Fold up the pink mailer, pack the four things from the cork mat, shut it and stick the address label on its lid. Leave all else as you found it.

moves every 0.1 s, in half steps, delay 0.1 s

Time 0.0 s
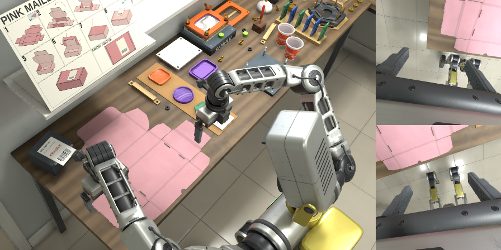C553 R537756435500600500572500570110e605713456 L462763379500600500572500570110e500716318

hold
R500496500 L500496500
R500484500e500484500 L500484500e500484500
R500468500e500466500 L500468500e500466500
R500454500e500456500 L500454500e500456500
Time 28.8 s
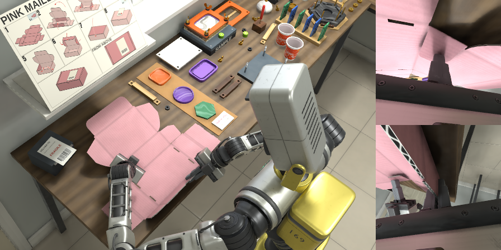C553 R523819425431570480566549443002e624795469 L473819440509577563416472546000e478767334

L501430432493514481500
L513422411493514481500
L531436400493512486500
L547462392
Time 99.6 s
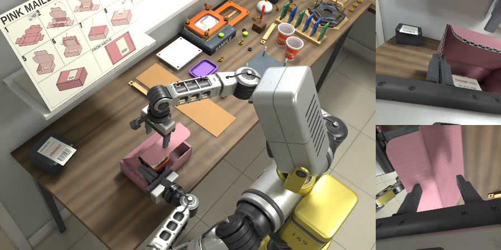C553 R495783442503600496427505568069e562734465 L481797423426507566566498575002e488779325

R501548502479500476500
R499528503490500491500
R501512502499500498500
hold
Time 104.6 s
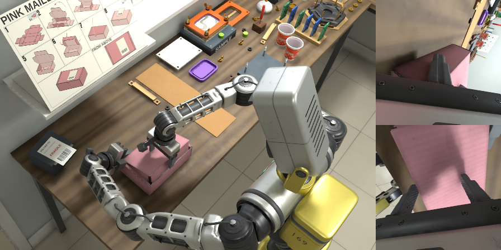C553 R500805438497600502426496568085e565744469 L473818451556555561538417541000e482766361

R512514492
R507520495 L498500501
R505528496
R505530496
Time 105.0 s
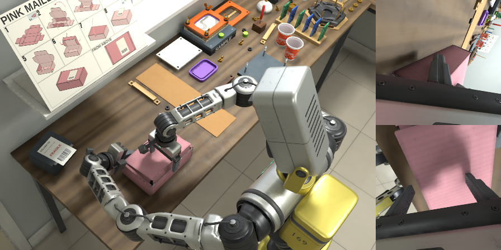C553 R501807436499600501426499568100e566746469 L472818451556556561538417541000e482766361

R504522499
hold
R504510499
hold
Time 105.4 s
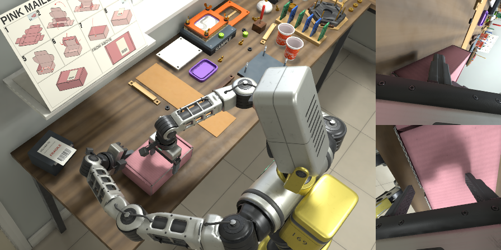C553 R501809436498600501426498568100e566747469 L472817451556556561538417541000e482766361

hold
hold
hold
L496502501
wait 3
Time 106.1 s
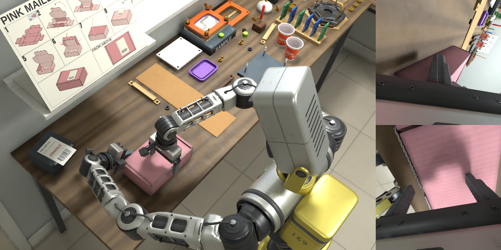C553 R501809436498600501426498568100e566747469 L472818451556556561538417541000e482766362

R505476502497504497500 L467476478499500504500
R505448509497510499500 L438454456502498512534e473464459
R505446520497520503500 L437454448506494530500
R508468529497528503500 L458472451507494544500
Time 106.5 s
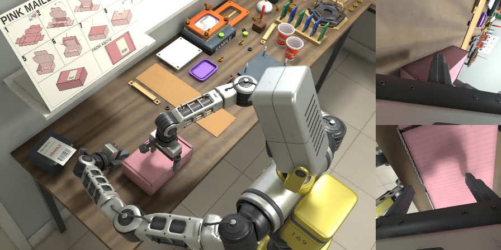C553 R502802437498600500430499571100e567743471 L464812445552558563543419540018e478761353

R507480533497532503460 L464478453508492552500
R508482542496540506460 L461480448509494567500
R509482550494548508460e535490534 L457478439506496585500
R510484552492550507474 L461478448501502587500
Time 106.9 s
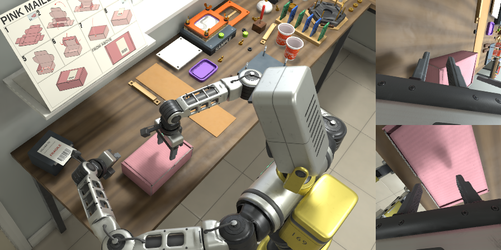C553 R504798445494600498452499588058e573742477 L455807434519571568572443540034e475753330

R510488547494546506500 L464482464495506578500e499454456
R509490544494544506500 L465490478488508574500
R508488546491544505500 L463492490480510577500
R509486550491548505500 L460494499473510579500
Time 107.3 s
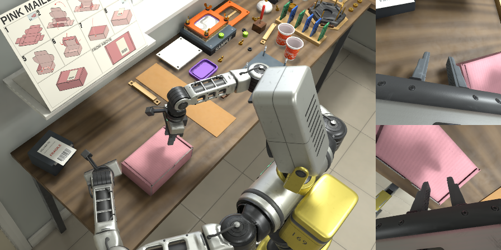C553 R505795455488599496484502599034e581742483 L448804427478574564593495537034e475746324

R510486554489550506500 L455496510465512582500
R512486551489550506500 L452496515462516585500
R507490533493534505500 L451496517458520585500
R502498512 L450498515455522584500e496510556
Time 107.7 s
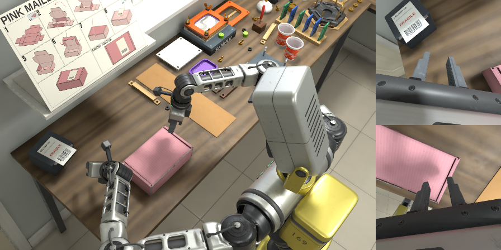C553 R508792466482598493519510598034e588742487 L438803429442564550580557521034e474748333

R499500503500502500500e501494502 L452496515453522582500e499508558
L457496515453524578500e501508551
R500500500 L472496512469516551500
L489498504488506519500
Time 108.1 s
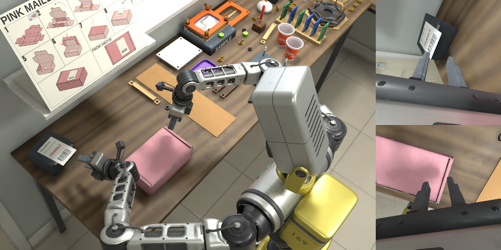C553 R508792467482598494522511597034e588741487 L429803432420540544536592484034e474750343

hold
hold
hold
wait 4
L472516516
